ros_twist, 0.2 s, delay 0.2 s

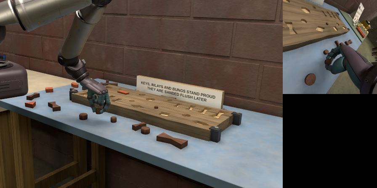R 462 9 55, 0 0 -100, 65 -76 0, 16, tips 15 31 124, 25 62 126, 6 62 125, -10 40 60, -21 40 54. Base. Camera -226 -942 444, 67 69 -27, 72 -69 3

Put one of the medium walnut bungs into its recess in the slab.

twist: {linear: {x: 0.216, y: 0.035, z: 0.025}, angular: {x: 0.00, y: 0.00, z: 0.00}}
gripper: {position: 0.001}
thumb: {thumb_x: 0.000, thumb_y: 0.000, thumb_z: 0.000}
index: {index_x: 0.000, index_y: 0.000, index_z: 0.000}
middle: {middle_x: 0.000, middle_y: 0.000, middle_z: 0.000}
ring: {ring_x: 0.000, ring_y: 0.000, ring_z: 0.000}
little: {little_x: -0.001, little_y: 0.004, little_z: -0.007}
cmd_vel: {linear: {x: 0.000, y: 0.000}, angular: {z: 0.00}}
